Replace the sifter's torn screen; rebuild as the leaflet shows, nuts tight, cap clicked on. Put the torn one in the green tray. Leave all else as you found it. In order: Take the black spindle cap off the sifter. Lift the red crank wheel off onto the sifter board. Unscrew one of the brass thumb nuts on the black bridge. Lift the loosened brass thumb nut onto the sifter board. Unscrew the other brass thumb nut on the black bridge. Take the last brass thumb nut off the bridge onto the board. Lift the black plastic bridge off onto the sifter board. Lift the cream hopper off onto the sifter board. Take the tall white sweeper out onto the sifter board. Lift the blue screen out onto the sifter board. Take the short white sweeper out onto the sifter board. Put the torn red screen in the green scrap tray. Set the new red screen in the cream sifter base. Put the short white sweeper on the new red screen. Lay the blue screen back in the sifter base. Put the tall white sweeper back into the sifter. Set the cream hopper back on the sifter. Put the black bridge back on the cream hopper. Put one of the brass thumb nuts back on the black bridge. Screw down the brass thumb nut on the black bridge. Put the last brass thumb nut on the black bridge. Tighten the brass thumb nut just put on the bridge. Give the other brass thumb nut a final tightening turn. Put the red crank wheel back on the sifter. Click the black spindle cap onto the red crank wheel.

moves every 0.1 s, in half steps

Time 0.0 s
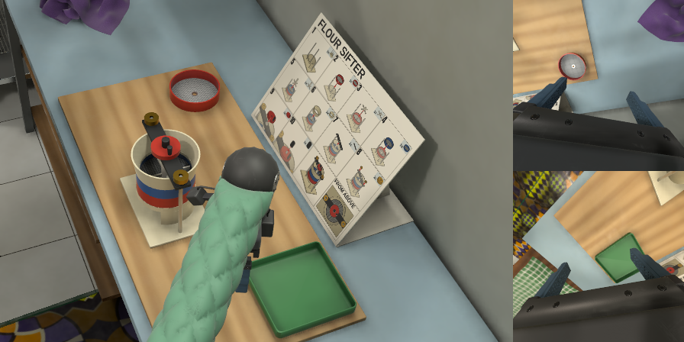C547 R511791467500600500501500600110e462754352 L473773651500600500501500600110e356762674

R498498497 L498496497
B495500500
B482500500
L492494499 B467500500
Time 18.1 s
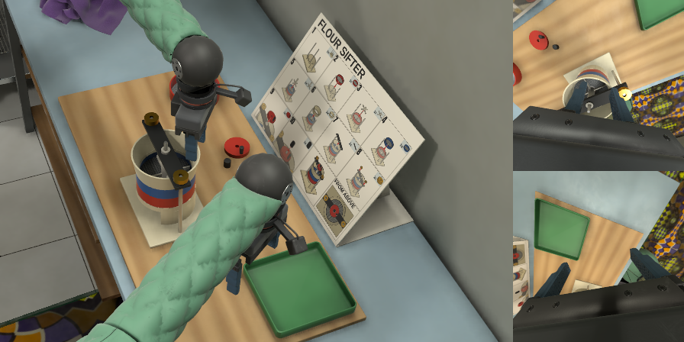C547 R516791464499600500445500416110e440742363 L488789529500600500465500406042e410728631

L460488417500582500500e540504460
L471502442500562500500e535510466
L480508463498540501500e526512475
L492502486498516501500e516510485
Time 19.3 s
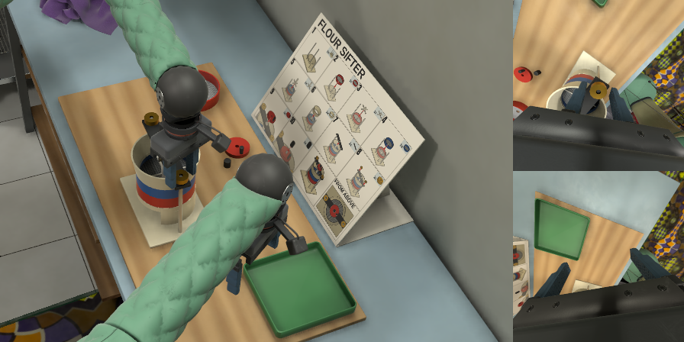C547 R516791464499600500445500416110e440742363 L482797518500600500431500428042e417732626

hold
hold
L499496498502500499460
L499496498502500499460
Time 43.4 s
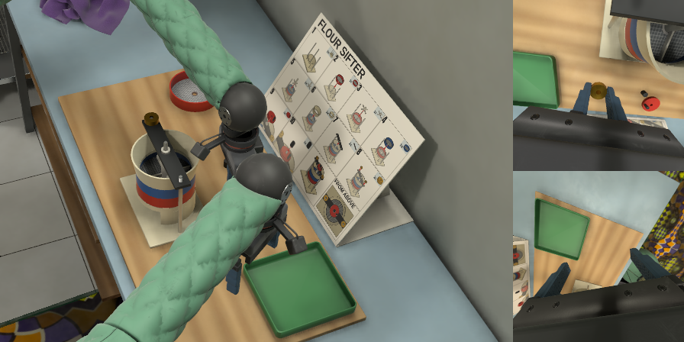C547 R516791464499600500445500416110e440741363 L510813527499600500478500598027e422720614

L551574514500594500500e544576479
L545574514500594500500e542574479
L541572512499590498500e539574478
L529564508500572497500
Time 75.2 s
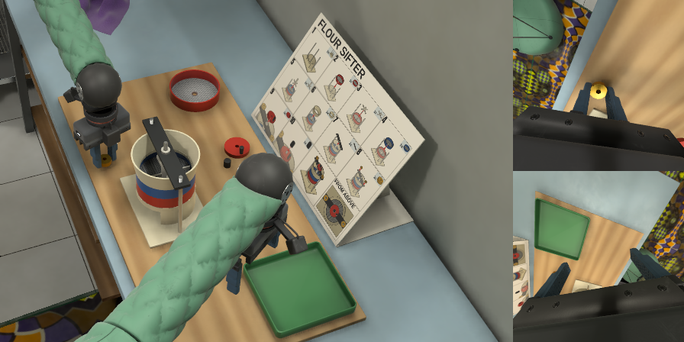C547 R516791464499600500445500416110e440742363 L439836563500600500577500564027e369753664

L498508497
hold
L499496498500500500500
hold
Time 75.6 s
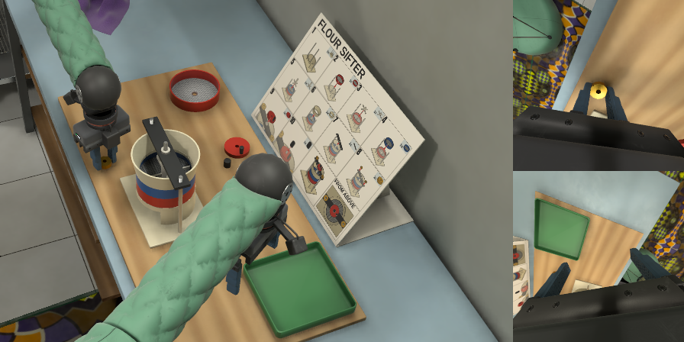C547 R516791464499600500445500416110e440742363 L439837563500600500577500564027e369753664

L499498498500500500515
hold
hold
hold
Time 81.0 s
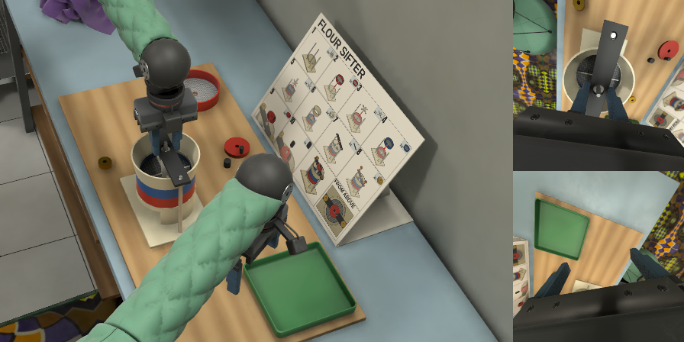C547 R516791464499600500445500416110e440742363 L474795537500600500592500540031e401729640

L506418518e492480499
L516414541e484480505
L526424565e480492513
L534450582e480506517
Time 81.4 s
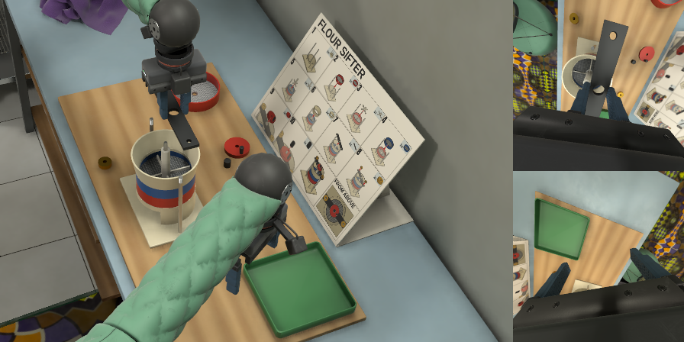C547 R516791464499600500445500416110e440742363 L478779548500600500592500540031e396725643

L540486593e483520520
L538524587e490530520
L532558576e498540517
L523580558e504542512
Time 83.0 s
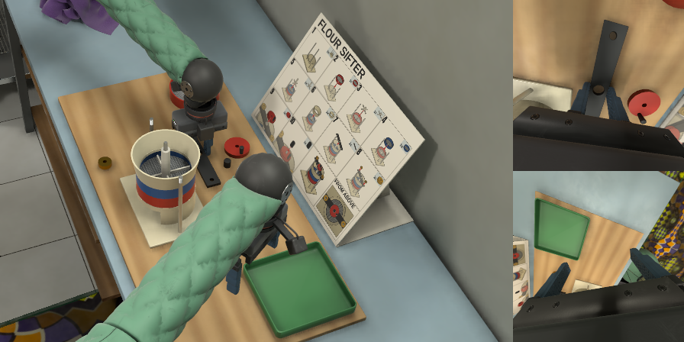C547 R516791464499600500445500416110e440742363 L489838574499600500592501540031e394750651

hold
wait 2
L496496498500500500517
hold
hold
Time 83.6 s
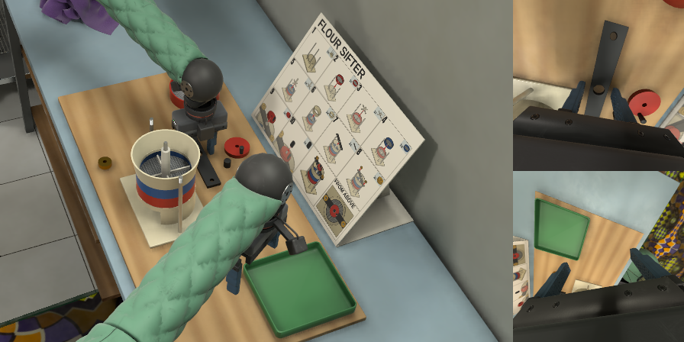C547 R516791464499600500445500416110e440742363 L489838574499600500592501540048e394750651

L499496498
L499492498
L499470498502500499500
L499442498502500496480e502482496
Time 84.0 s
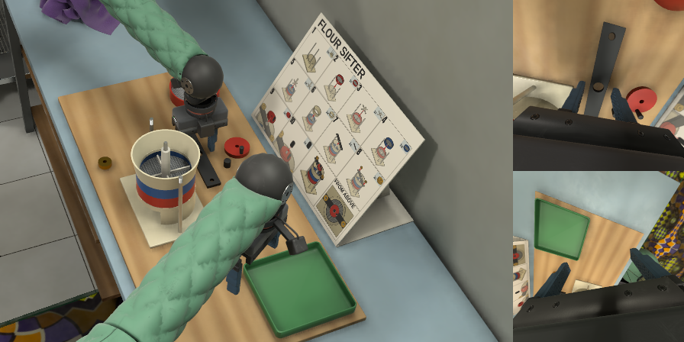C547 R516791464499600500445500416110e440742363 L490834574500600500592500540048e393749651

L496418495502500493500e498472497
L493402490502500493500e498466494
L489394486504500495500e498468494
L486392481504500495500e500468493
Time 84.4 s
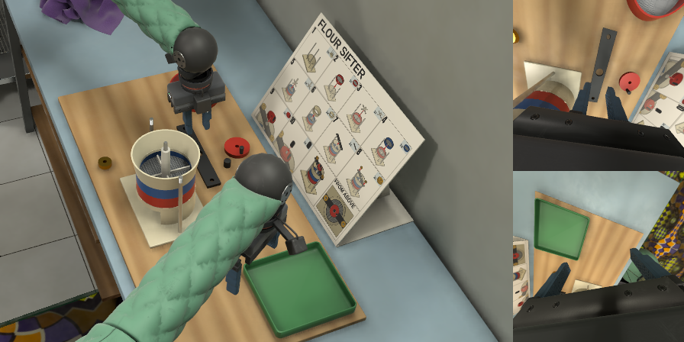C547 R516791464499600500445500416110e440742363 L488813572505600503592495540028e390742652

L481396472504500492500e500468493
L475402464504500492500e503462488
L466410451502500493500
L460418443502500493500
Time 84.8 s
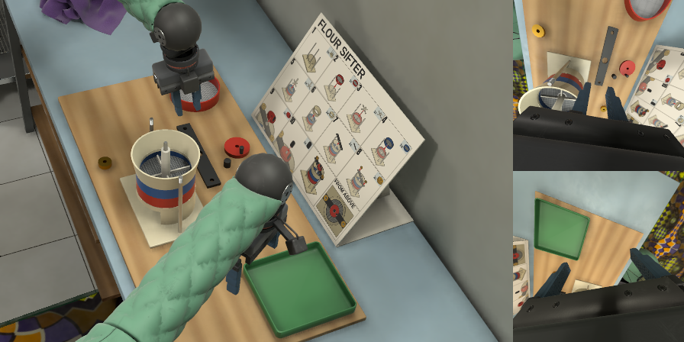C547 R516791464499600500445500416110e440742363 L482794563511599505591488540028e388734651

L451432432504500492500
L445448424504500492500e521466474
L440466417502500493500e526466471
L439480416502500493500e530470467
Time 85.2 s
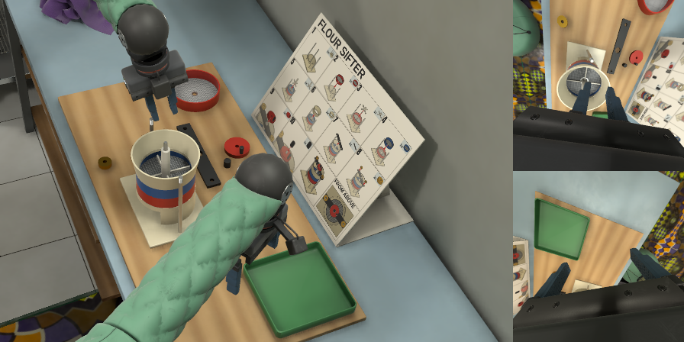C547 R516791464499600500445500416110e440742363 L473785550516598507590483539028e389727648

L439496416502500493500e536476465
L445510424502500493500e538482464
L457518442502502496500
L470518460500502497500
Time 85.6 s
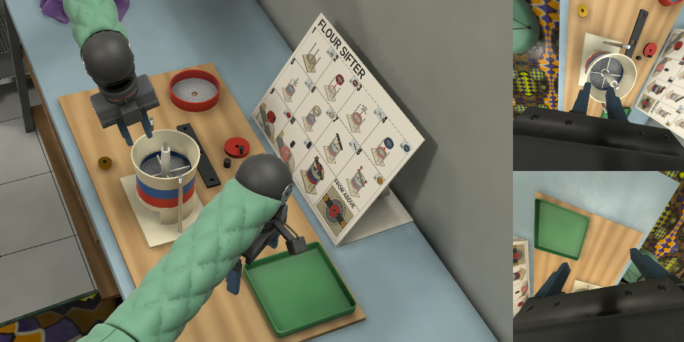C547 R516791464499600500445500416110e440742363 L461787533521597509589477538028e395722642

L483510480
L494500495500500500500
hold
L498496497
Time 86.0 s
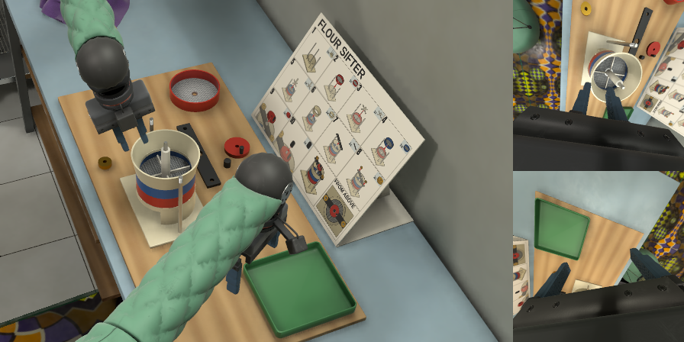C547 R516791464499600500445500416110e440742363 L460788532521597509589477538028e396722641

hold
hold
hold
L498496497
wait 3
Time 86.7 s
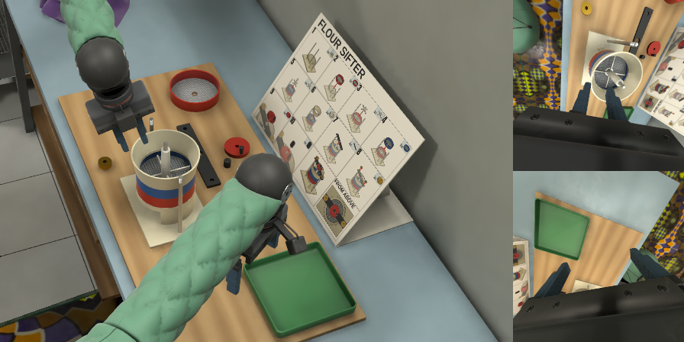C547 R516791464499600500445500416110e440742363 L460788531521597509589477538028e396722640

L498522497
L498548497500498500500
L499564498e522526493
L499564498e522524493
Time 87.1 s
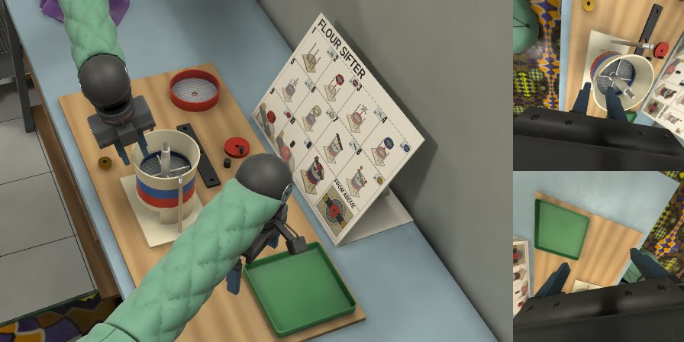C547 R516791464499600500445500416110e440742363 L460799531521597509589477539028e399725640

L496548498
L496530498
L497512500
hold
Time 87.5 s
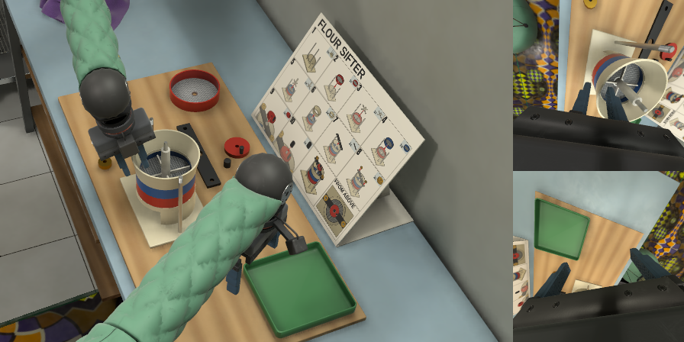C547 R516791464499600500445500416110e440742363 L460805531521597509589477539028e400728640

hold
L498496497500498500472
hold
hold
hold
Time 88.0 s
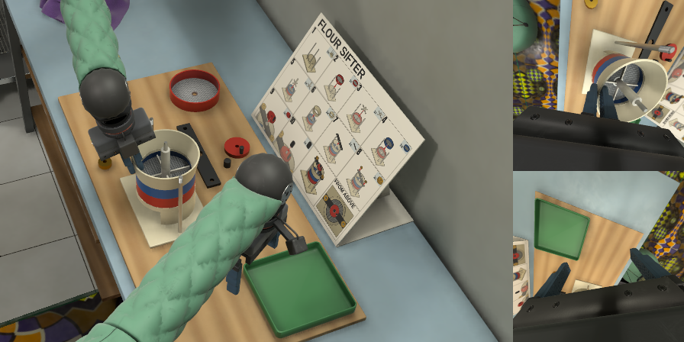C547 R516791464499600500445500416110e440742363 L460805531521597509589477540007e400728640

hold
hold
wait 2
L499472498
L498442497
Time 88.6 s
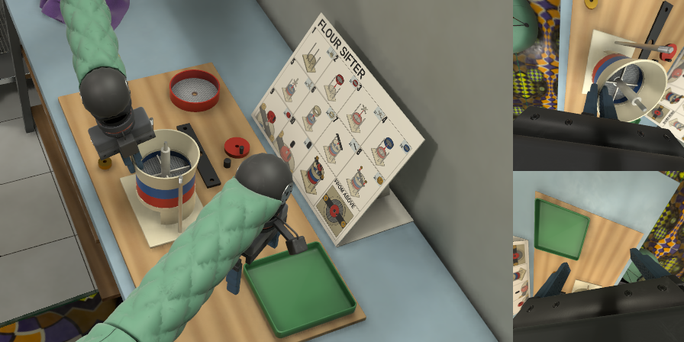C547 R516791464499600500445500416110e440742363 L460803531521597509589477540006e400728640

L498418497e492470493
L498406497e490464490
L498400491e495464486
L501400482e503462478
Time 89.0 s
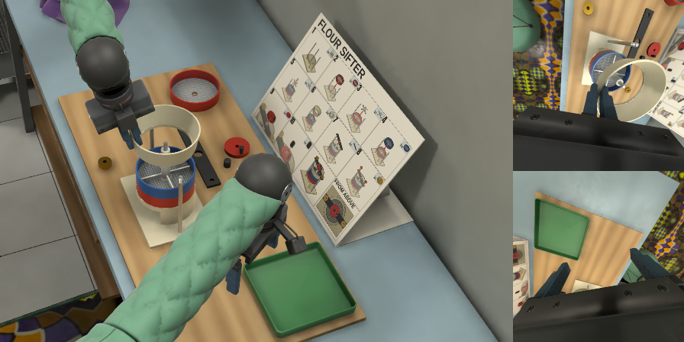C547 R516791464499600500445500416110e440742363 L460785531521597509589477540006e396720640

L510406460e522456459
L516420438e540454440
L522440416e555456424
L524464405e562466416
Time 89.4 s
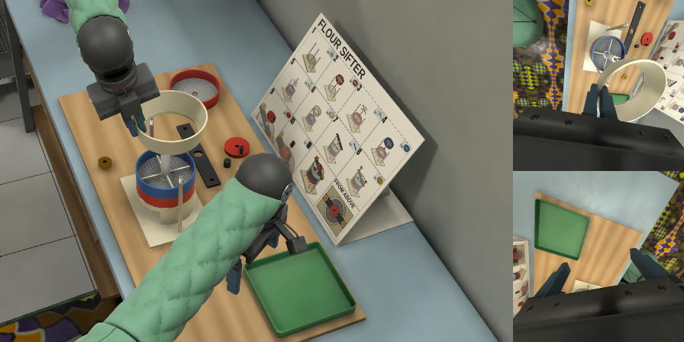C547 R516791464499600500445500416110e440742363 L464768519520597510589478540006e402709629

L524494402e568480414
L522522406e569494416
L520552417e568510421
L517572430e566524431
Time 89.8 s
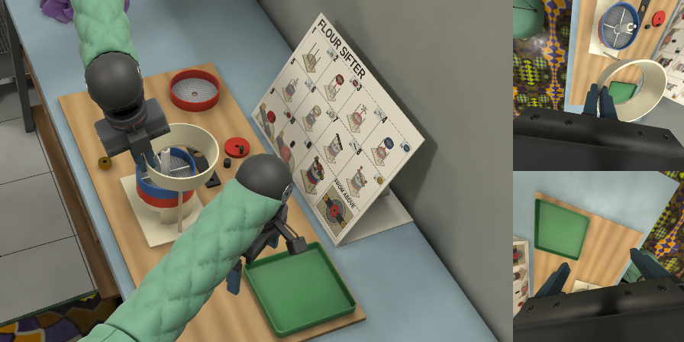C547 R516791464499600500445500416110e440742363 L469772499520597510589477540006e415705612

L514584442e561536442
L511592454e554542452
L506600465e550550460
L504600475e546552465
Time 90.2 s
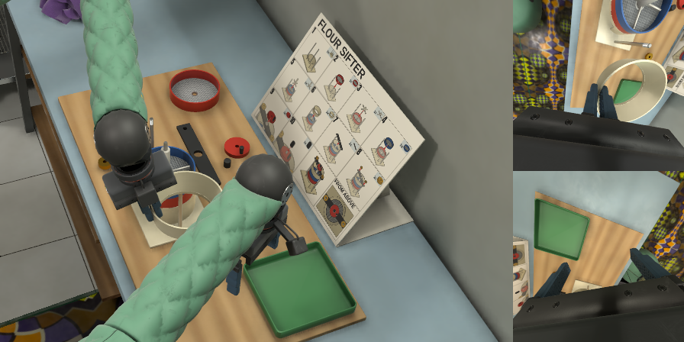C547 R516791464499600500445500416110e440742363 L473792489520597510589477540006e426712602

L503602480e544556469
L502602486e541558474
L500600490e538562477
L498596494e533558480
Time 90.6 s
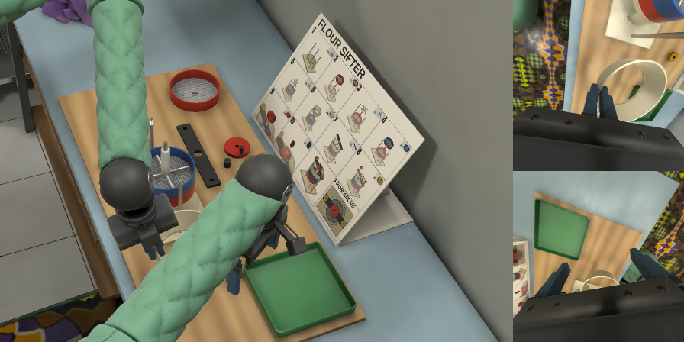C547 R516791464499600500445500416110e440742363 L474815485521597510589477540006e433722597

L498584497e527550482
L497564500e522544486
L497544500e517536490
L498524501e511524492
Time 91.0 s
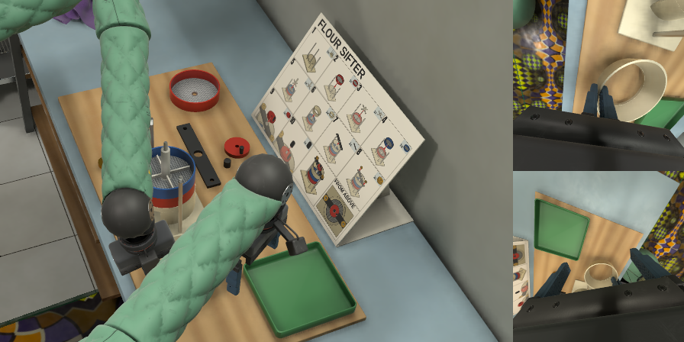C547 R516791464499600500445500416110e440741363 L474830484521597509589477540006e437730594

L498510501
hold
hold
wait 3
L498498501
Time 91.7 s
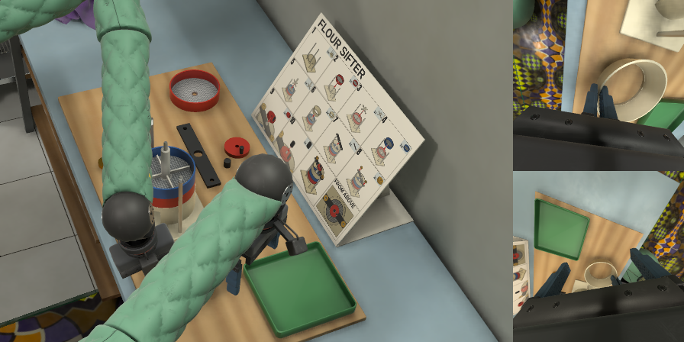C547 R516791464499600500445500416110e440742363 L474832485521597509589477540006e438731594

L498498504
hold
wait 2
L497496500500500500522
hold
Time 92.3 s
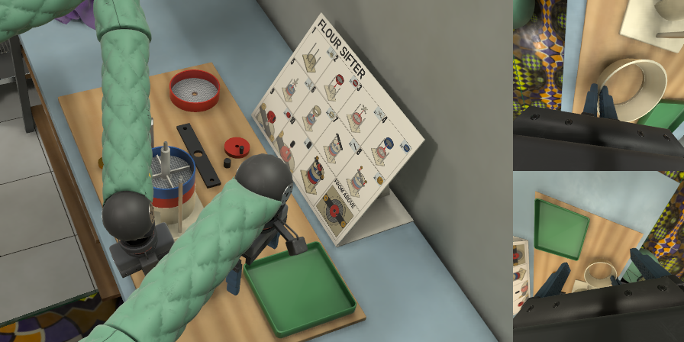C547 R516791464499600500445500416110e440742363 L473832485520597509589478540006e438731594

hold
hold
hold
hold
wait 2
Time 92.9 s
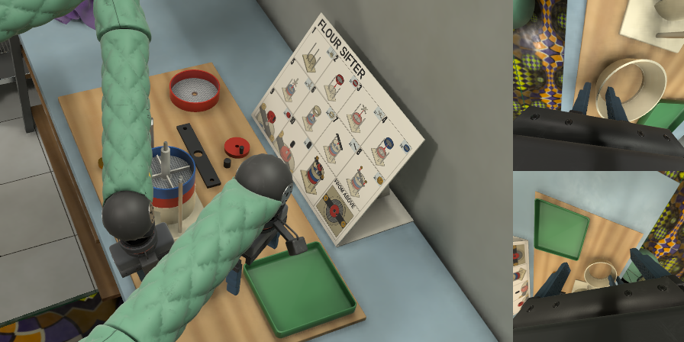C547 R516791464499600500445500416110e440742363 L473832485521597509589477540028e437731594

hold
hold
L498482501
L498454501
L498428507498500501500e485476514
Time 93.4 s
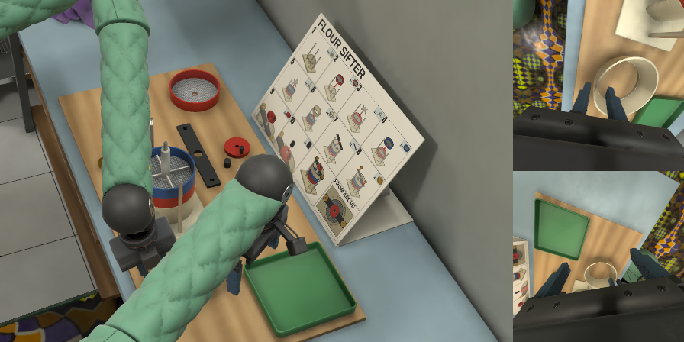C547 R516791464499600500445500416110e440742363 L474828485521597509589477540028e436729595

L496410521496500505500e474470529
L499398538496500508508e465472546
L499402556497500510500e460480560
L499414568497500510500e458490564
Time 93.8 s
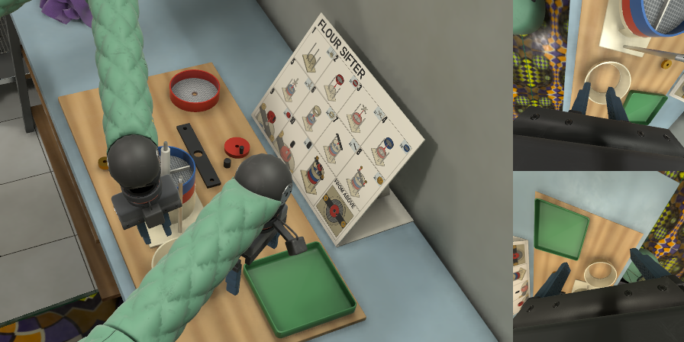C547 R516791464499600500445500416110e440742363 L473808493516598507590483540030e428721605

L500418577497500510500e453494568
L500424583497500510500e452500569
L499430586497500510500e452504566
L500436590496500508500e451508564
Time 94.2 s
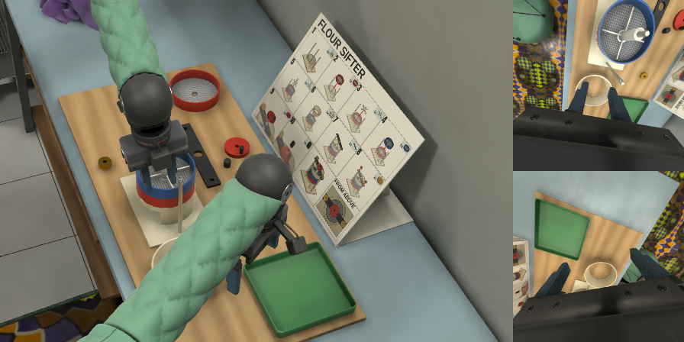C547 R516791464499600500445500416110e440742363 L474792510509599504591490540036e415719622

L501444594496500508500e450514563
L500460597497500510500e453524560
L500482597497500510500e458530554
L500508577499500508500
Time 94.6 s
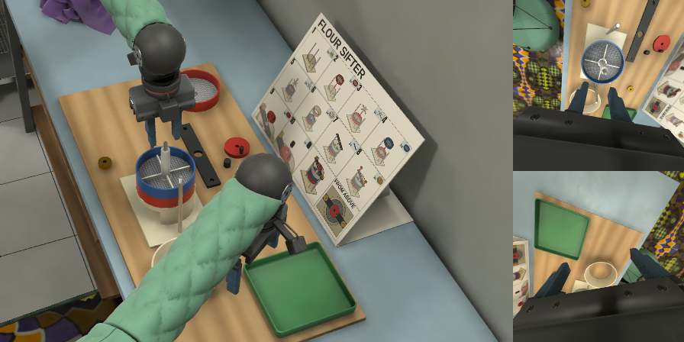C547 R516791464499600500445500416110e440742363 L474784534502600500591498541036e402723637

L500528543499500506500
L499530516
L498514501
hold
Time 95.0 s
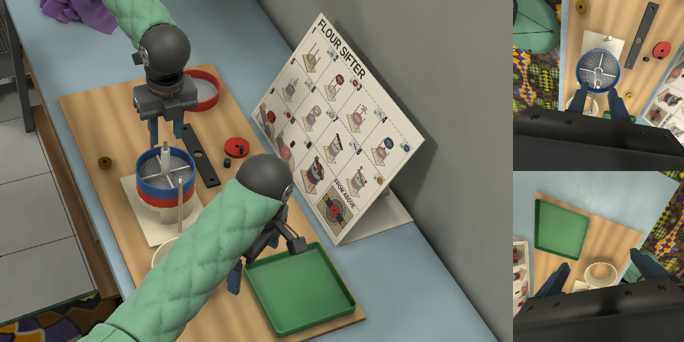C547 R516791464499600500445500416110e440742363 L474790538500600500591500541036e400727640

hold
hold
hold
hold
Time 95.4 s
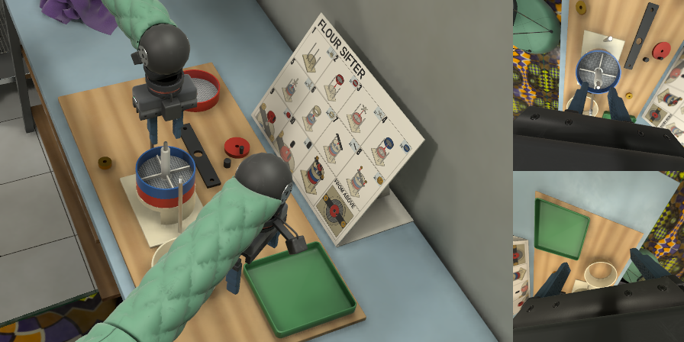C547 R516791464499600500445500416110e440742363 L474789538500600500591500541036e400727640

L499498496
hold
hold
hold
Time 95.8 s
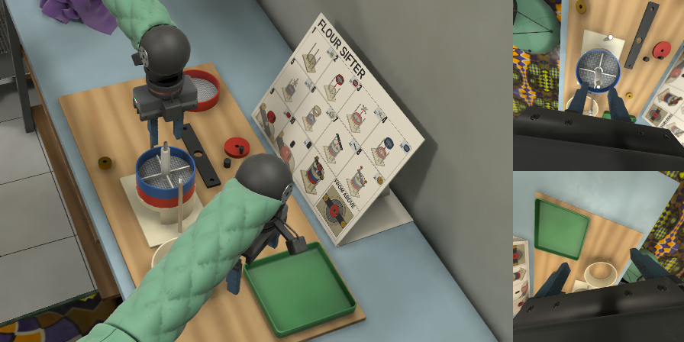C547 R516791464499600500445500416110e440742363 L474790538500600500591500541036e400727640

L496516498
L498538497
L498550497e520520490
L498546497e517516492
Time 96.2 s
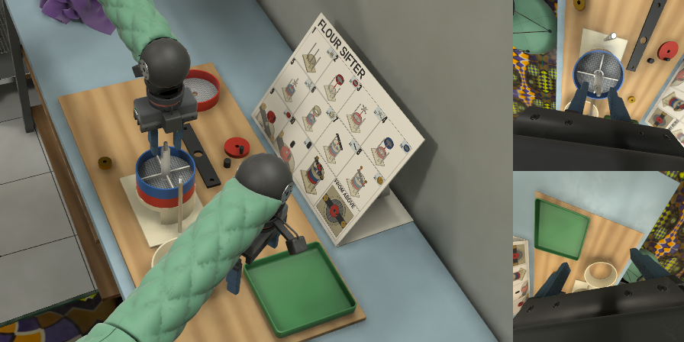C547 R516791464499600500445500416110e440742363 L474798537500600500591500540036e401730640

L496536498
L496524498
hold
L499500498
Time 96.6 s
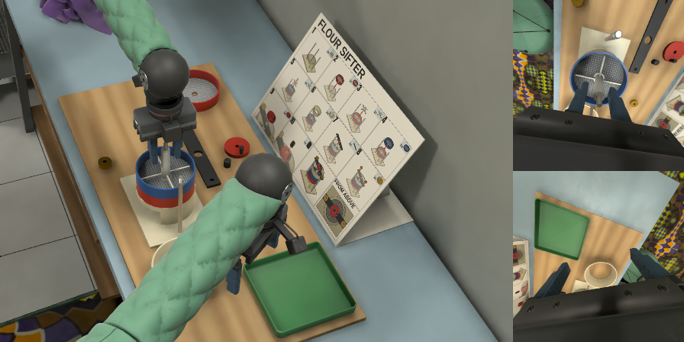C547 R516791464499600500445500416110e440742363 L474803537500600500591500541036e402732640

L499496498500500500464
hold
hold
hold
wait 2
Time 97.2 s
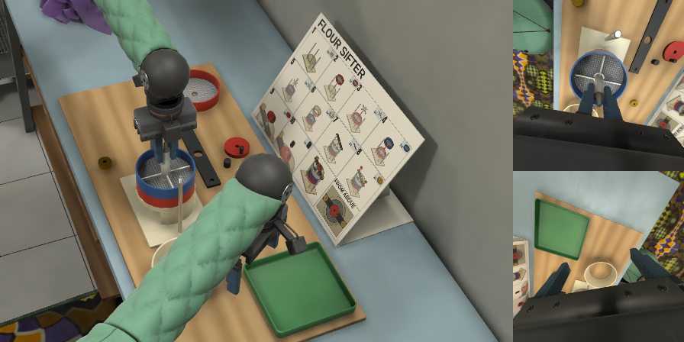C547 R516791464499600500445500416110e440742363 L474803537500600500591500541017e402732640

L498470497
L498440497
L498414497e499470488
L499402498e498464487
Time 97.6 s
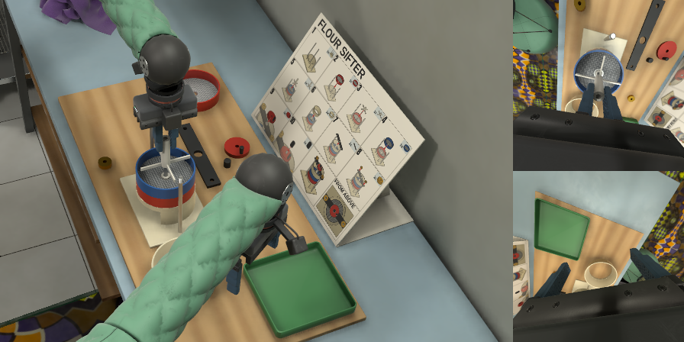C547 R516791464499600500445500416110e440742363 L474795537500600500591500541017e400728640

L506402501e502468483
L519410506e508474481
L555440514e522486476
L588474524e538498467
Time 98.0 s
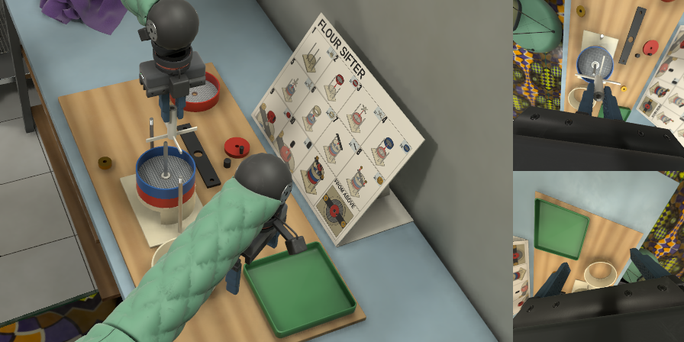C547 R516791464499600500445500416110e440742363 L479775539500600500591500540017e400722638

L600506530e546512465
L597524530e546522468
L593540528e549528466
L582552523e549532466
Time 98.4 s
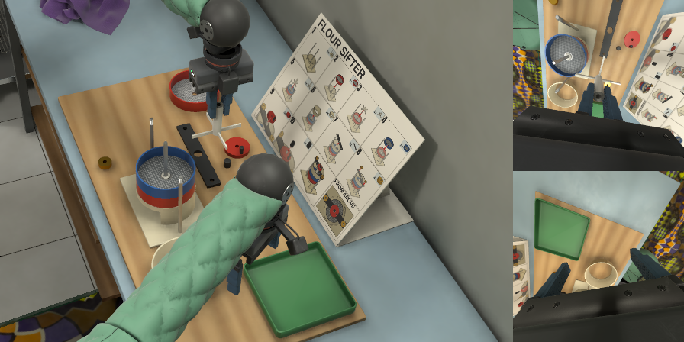C547 R516791464499600500445500416110e440742363 L501780546499600500591501540017e408724632

L573568520e549538468
L563580518e547542470
L552592516e544546472
L542600513e542550473
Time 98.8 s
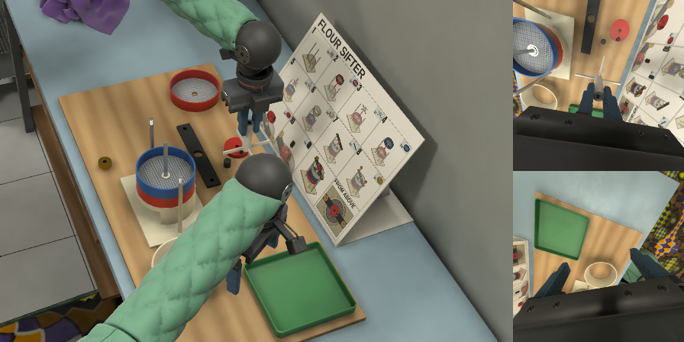C547 R516791464499600500445500416110e440742363 L514794550499600500591501541017e415732628

L528600507e537556480
L516600505e532556483
L507590502e528548484
L502568499e524540485
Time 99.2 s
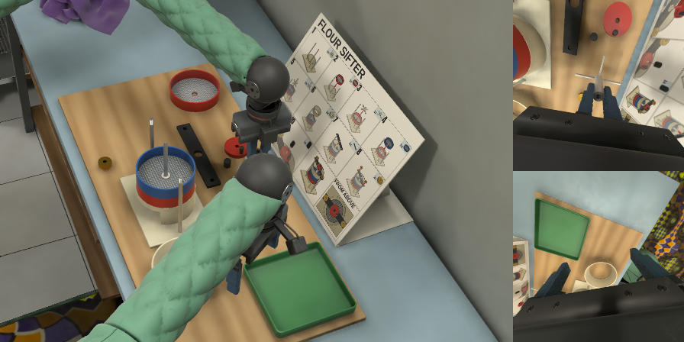C547 R516791464499600500445500416110e440742363 L521818552500600500591500541017e419741627

L498548497e521530484
L499528498
L497510500
hold
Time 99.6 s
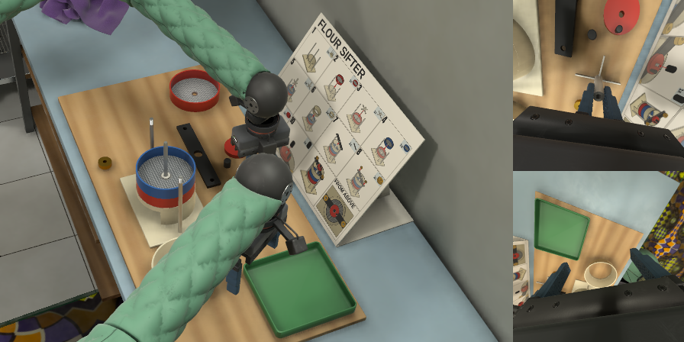C547 R516791464499600500445500416110e440742363 L521826552500600500591500540017e420744627

hold
hold
L499496498500500500519
hold
hold
